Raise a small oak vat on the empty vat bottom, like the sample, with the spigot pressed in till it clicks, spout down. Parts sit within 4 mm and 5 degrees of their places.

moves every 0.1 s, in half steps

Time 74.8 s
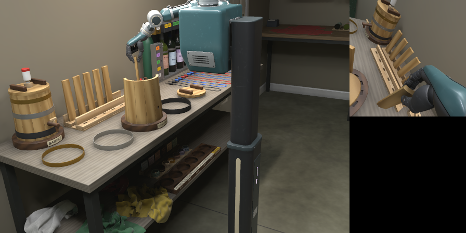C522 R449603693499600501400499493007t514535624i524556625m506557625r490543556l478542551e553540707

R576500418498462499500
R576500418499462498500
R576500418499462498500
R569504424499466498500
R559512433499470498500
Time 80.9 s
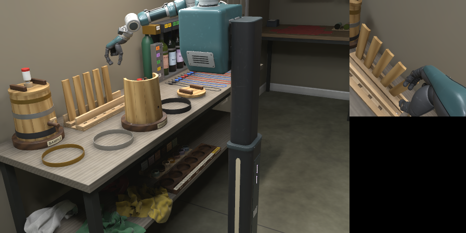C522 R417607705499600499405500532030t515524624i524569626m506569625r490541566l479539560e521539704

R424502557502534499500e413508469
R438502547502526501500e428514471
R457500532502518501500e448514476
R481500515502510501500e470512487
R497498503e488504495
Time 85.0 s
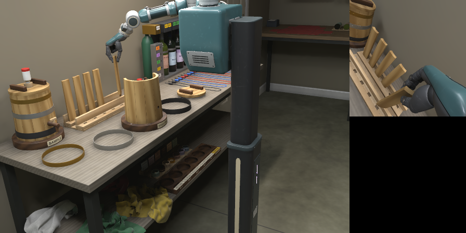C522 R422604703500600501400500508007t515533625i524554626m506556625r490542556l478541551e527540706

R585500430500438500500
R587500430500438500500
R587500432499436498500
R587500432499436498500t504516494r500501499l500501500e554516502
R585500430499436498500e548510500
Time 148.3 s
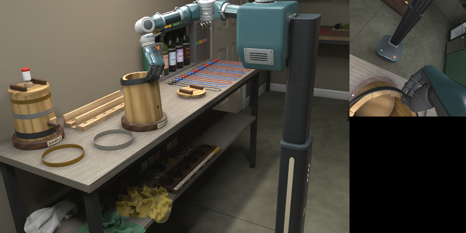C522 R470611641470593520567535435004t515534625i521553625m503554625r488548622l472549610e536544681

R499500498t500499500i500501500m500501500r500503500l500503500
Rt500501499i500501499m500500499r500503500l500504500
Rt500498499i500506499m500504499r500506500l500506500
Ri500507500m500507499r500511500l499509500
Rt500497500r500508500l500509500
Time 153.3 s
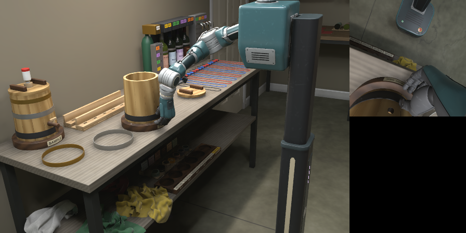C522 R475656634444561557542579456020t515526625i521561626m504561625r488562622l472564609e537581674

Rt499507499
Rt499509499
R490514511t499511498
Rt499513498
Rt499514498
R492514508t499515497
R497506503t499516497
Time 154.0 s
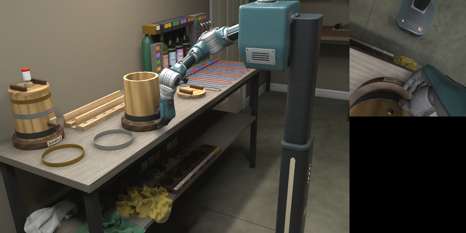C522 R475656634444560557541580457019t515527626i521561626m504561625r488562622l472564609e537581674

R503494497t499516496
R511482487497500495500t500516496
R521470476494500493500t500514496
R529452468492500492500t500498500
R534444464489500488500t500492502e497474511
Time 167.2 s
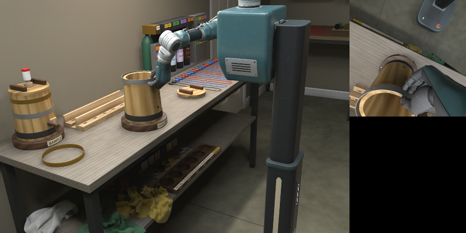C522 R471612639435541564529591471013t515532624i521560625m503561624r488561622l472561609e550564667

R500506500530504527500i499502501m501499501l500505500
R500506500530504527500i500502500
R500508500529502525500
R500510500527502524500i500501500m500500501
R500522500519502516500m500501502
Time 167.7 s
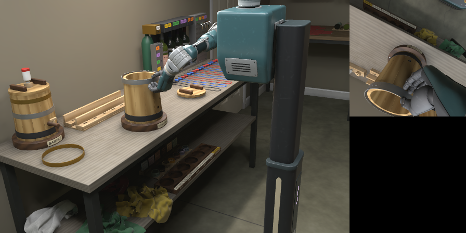C522 R471614638430509571506600493014t515531624i521562625m504558623r488563622l472565609e549571665

R500536500m500503503
R500550500m500506504
R500556500t500502500m500507504e498520494
R501564502t500511499m500507503
R501564502497500497500t500517498i500498500m499505502r500498499l500498500
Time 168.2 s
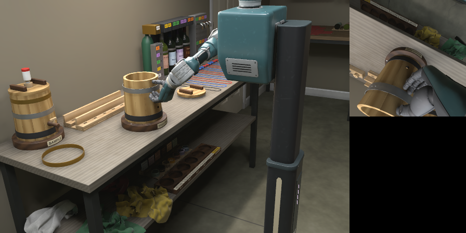C522 R473627637430507571505600495027t514520626i521562625m504561626r488563622l472565609e549576663

R501546502488502487500t501524497m499503501
R496512501478502479500t501515497i500497499m500495498r500494500l500495500
R496498499473500474500m500496498r500496500
R496496499473500474500t500508498i500498499r500501500l500501500
R498494499473500474500t500504499i500498500
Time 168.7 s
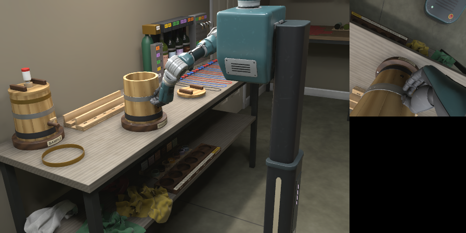C522 R472631637434534567524594476005t516539622i521559624m504559624r488560621l472562609e549575664

R499494496473500474500t500503499i500498500m500499500
R501494496473500476500t500503499i500498499
R501494496474502478500t499492502i500503501m500502501
R500500494479502483500t499490503m500503501
R499508496487500489500
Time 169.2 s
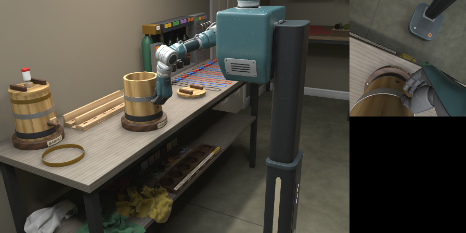C522 R473632636444560557541580457010t516535623i521560625m504560625r488561621l472563609e549570665

R498516499t499495502
R497522503499500498500t499496501
R495526505t498497501
R492530508
Rt498502500
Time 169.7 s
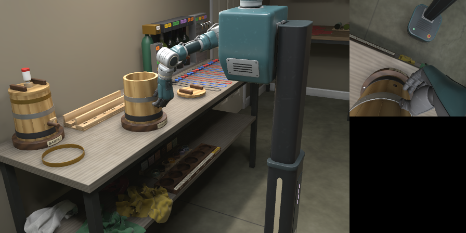C522 R474634635444560557541580456020t516526625i521561625m504561625r488561621l472563609e549572665

R488522511t498506499
Rt498508499
Rt498510499
Rt498511498
Rt498513498
R488516511t498514497
R495504505t498515497
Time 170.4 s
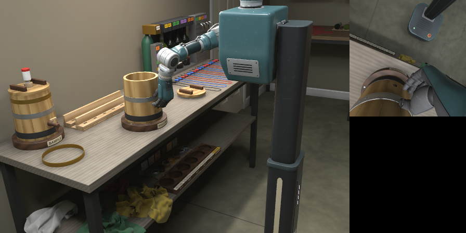C522 R474634635444559557541580457018t515527625i521561625m504561625r488561621l472563609e549572665

R505490495496500493500t498515497
R517468477494500491500t498515497
R530446463491500490500t500510497e502472508
R535420460489500488500t501496500e501458510
R532404463487500489500t502490501i500502500m500502500r500501500l500501500
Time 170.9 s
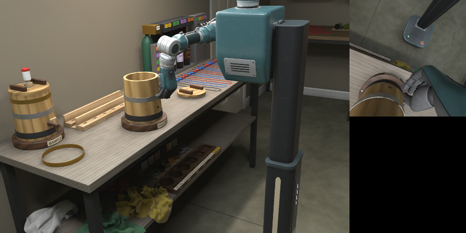C522 R480621629449568552547573451007t514539623i521561625m504561625r488562621l472563609e549566667

R519394476492500492500t501489502i500504500m500504500r500503500l500503500
R506394492r500503500
R499412498t500496501
R499436496
R501466496
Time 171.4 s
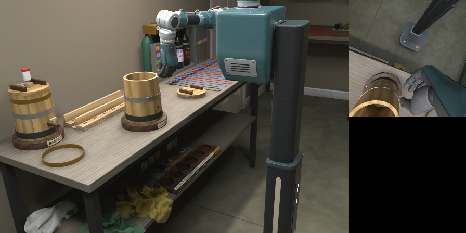C522 R482599627451571551549571449020t515530625i521564625m504565625r487565621l472566609e547555668

hold
hold
R499500498
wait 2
B502502500
B507508500
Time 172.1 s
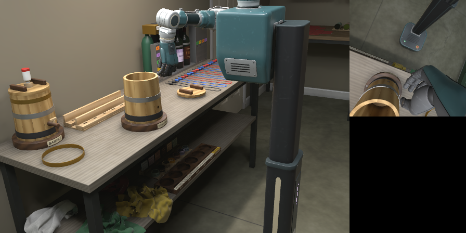C522 R481598627451571551549571449020t515530625i521564625m504565625r487565622l472566609e547555667

B515516500
B523525500
B530534500
B535540500
B539544500
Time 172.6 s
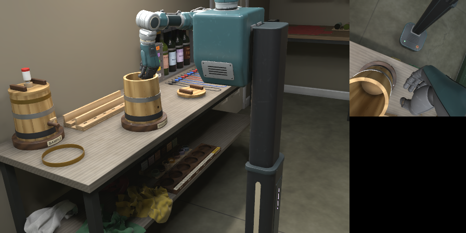C522 R459598620451571551549571449020t515530625i521564625m504565625r487565622l472566609e528555661

B542547500
B543549500
B543549500
B542547501
B539544500
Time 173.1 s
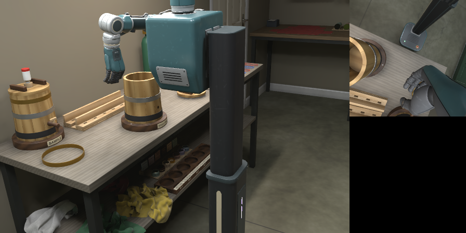C522 R426598610451571551549571449020t515530625i521564625m504565625r487565622l472566609e495555651

B535539500
B529533500
B523526500
B516518500
B509509500
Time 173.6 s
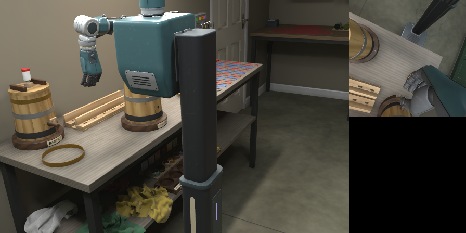C522 R407598604451571551549571449020t515530625i521564625m504565625r487565622l472566609e474555645

hold
hold
hold
hold
hold
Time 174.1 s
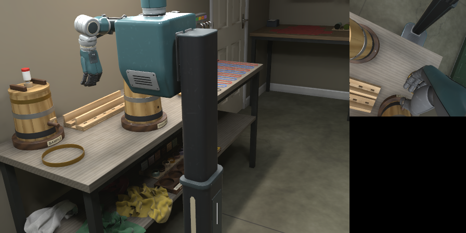C522 R407598604451571551549571449020t515530625i521564625m504565625r487565622l472566609e473555645

hold
hold
hold
R497518482497500497500
R493540465494500493500
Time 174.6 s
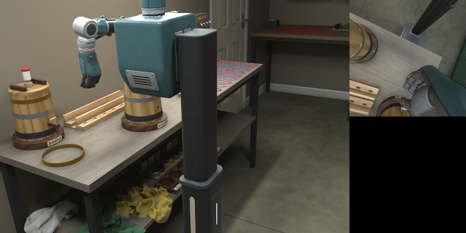C522 R407601602452572550550569448020t515529625i521564625m504565625r487565621l472566609e472556644

R486562448491500490500
R485576436487500489500
R486584429486500487500
R486584431486500487500
R486584431486500487500
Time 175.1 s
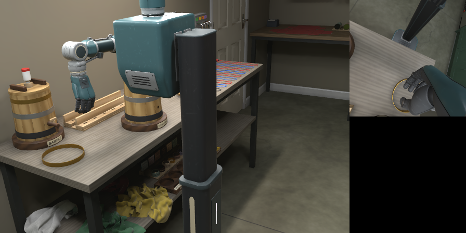C522 R403623585461583541558556441020t515529625i521564625m504565625r487565622l472566609e460568637

R486584431486500487500
R484584432484500488500
R484582432485500490500
R487582433487498489500
R485580436487498489500e469544452
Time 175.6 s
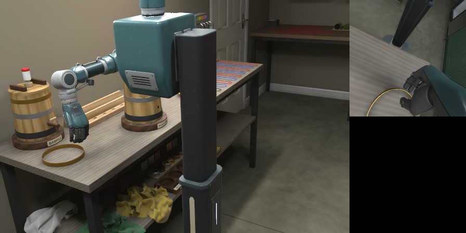C522 R399646566472591529564541435020t515529625i521565625m504565625r487565622l472566609e450582625

R488566447489500490500
R492546461492500494500
R498524478495500497500
hold
hold
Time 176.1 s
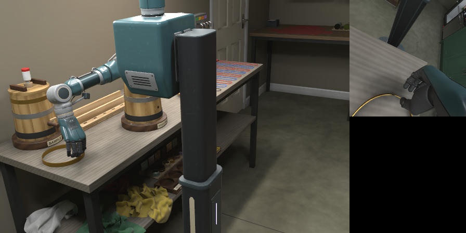C522 R398655560476594525565534433020t515529625i521565625m504565625r487565622l472566609e446589618

hold
R487510499
R477522500
R484534500
R494540500
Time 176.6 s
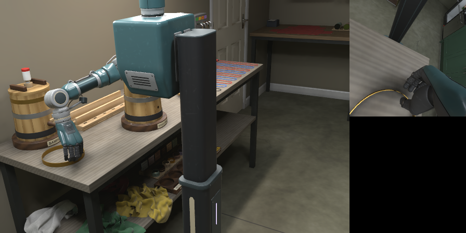C522 R395660560477594525565534432020t515529625i521565625m504565625r487565622l472566609e445590616

R501538498
R501532498
R501520498
hold
hold
Rt500506500i500498501m500496501r500495500l501494500
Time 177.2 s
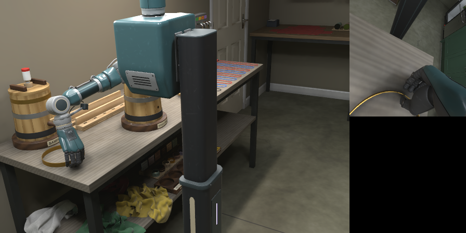C522 R395665560476594525565534432018t515529625i521562624m504564625r487565622l472566609e446593614

hold
Rt500506500i500498501m500496501r500495500l500494500
Rt500506500i500497501m500495500r500495500l500495500
Rt500500499i500496501m500495500r500495500l500495500
Ri500496500m500494499r500495500l500494500
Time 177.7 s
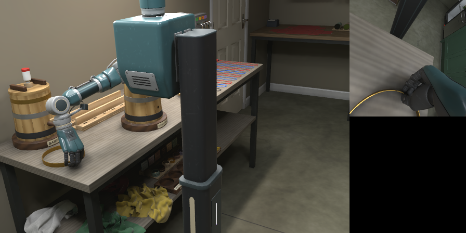C522 R395666560476594525565534432004t515537625i521556626m504557626r487557622l472557609e446593614

Rt500498500i500495500m500494500r500495500
Rt500503500i500499500m500500499r500496500
Rt501508498i500498498m500501499r500497500
Rt501512496i500496497m500500498r500497500l500498500
Rt501512496i500494497
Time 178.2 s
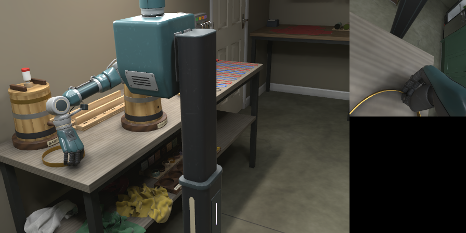C522 R395666560476594525565534432000t515539623i521553625m504554624r487551622l472553609e446593614

Rt501509497m500498499
R501492498
R501480498
R499464498500500500500
R499448496
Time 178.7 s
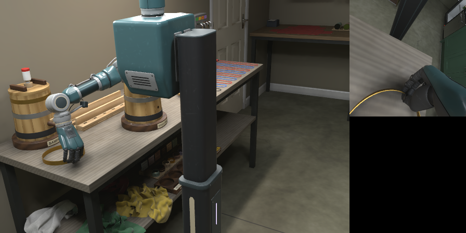C522 R395662560476594525565534432000t515539624i521553625m504554624r487550622l472551609e446592615

R501428496
R501406496e489456520
R501392496e487448520
R499388498e486448516
R499388496e487450514
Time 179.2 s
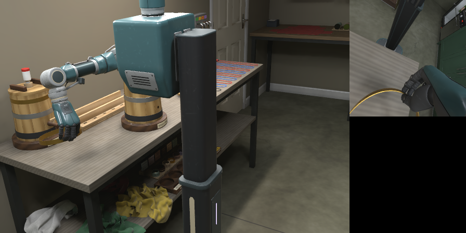C522 R395637560476594525565534433001t515538624i521553625m504554624r487549622l472551609e443580620

R501388496e484450508
R503388497500500500500e486448508
R504388499e487448507
R516398512e500450516
R537414532e523460533
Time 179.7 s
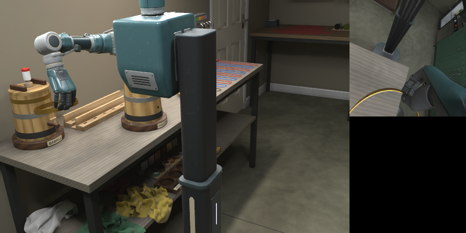C522 R396607561476594524565534433000t515538624i521552625m504554624r487549622l472551609e441566623

R557440553e551474551
R572472568e571488558
R578492575e589498562
R578500577e598500557
R578500575
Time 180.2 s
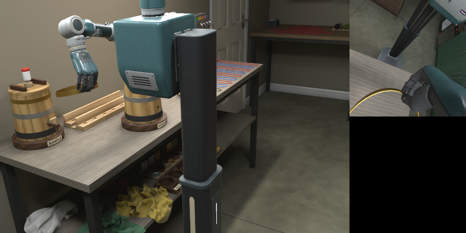C522 R414600580476594524565534432000t515538624i521552625m504554624r487549622l472551609e461563639

R577500573
R578500575
R578498577m501497499
R579498574
R579500574
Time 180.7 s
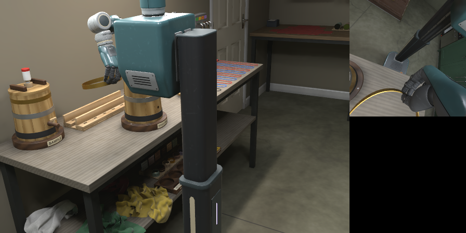C522 R435600602476594524565534432000t515538624i521552625m504554624r487549622l472551609e492561648

R578500575
R578498575
R578498575t501511496i499495498m500496498
R580498576
R580498576
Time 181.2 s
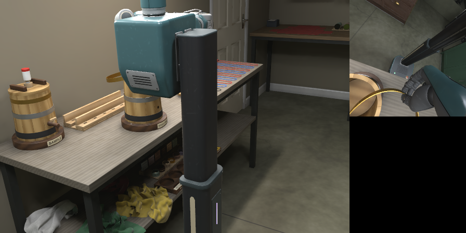C522 R457600624477594524566533432000t515538624i521552625m504554624r487549622l472551609e525554645

R579498574502500501500
R569498567
R552498550
R533498531
R513498511
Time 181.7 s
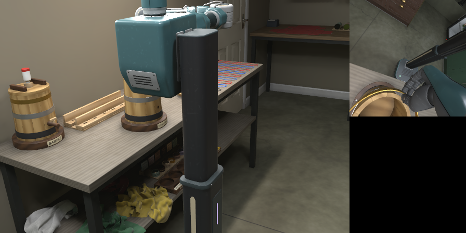C522 R473600640476594524565534432000t515538624i521553625m504554624r487549622l472551609e544547636

hold
hold
R499498496502500499500
R499500496502500501500
R493508498502498508500
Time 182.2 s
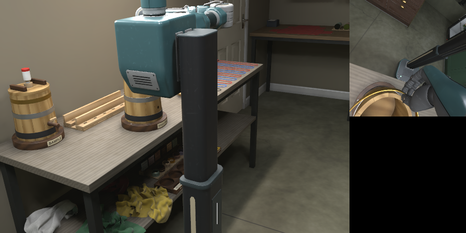C522 R473600640476594525565534433000t515538624i521553625m504554624r487549622l472551609e544546636

R487516499503498512500
R485520500503498512500
R487522497501496510500
R493522496502498508500
R498522494
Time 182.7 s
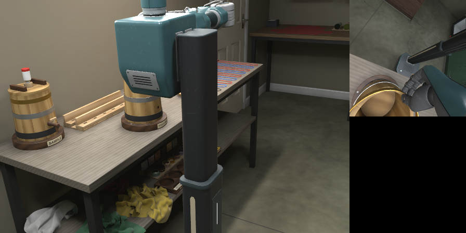C522 R469605641467591525563541434000t515538624i521553625m504554624r487549622l472551609e545546636

R506516490
R509510487503500503500
R508510490505500505500
R506512492505500505500
R505514495505500505500
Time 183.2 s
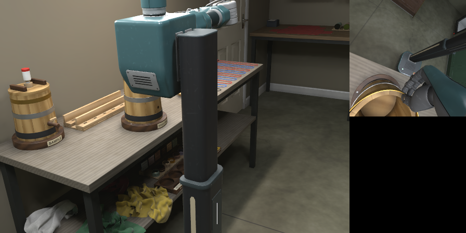C522 R470610639465589528562545436000t515538624i521553625m504553624r487549622l472551609e548544634

R503512495505500505500i500496499e513504493
Re507502494
R501502498
R501502498
hold
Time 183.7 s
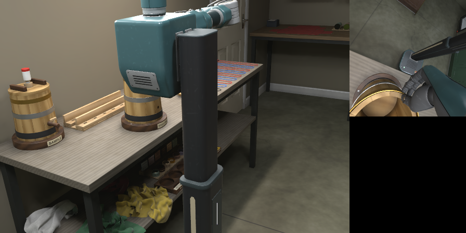C522 R470611639462588530561548437000t515537624i521552625m504553624r487549622l472551609e549544633

Rt501509498i500497499
Rt500503500i500499500m500499500
Rt500499500i500501500m500501500r500501500l500501500
Ri500501500m500502500r500502500l500502500
Rt500498499i500502500m500503500r500503500l500503500
Rt500498500i500503500m500503500r500503500l500503500
Rt500494500i500508500m500506501r500507500l500506500
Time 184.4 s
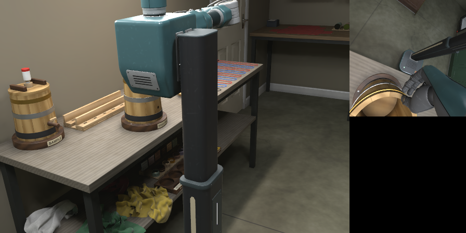C522 R471611639463588530561547437005t514535624i521555625m504556624r487552622l472554609e549544633

Rt501493500i500508500m500507501r500511500l500510500
Rt501493500
Rt501498500r500506500l500507500
Rt500501500
Ri500501500m500501500
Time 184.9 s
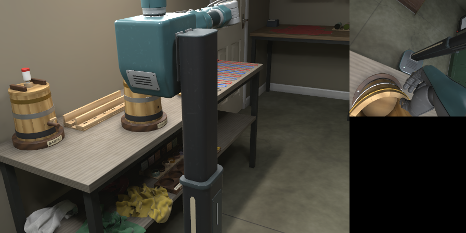C522 R471611639463588530561547437019t515529624i521563625m504562625r487563622l472565609e549544633

R498498499499500498500
R492496502496500491500
R487496507494502485500
R486496510492504484500
R487498507492504484500
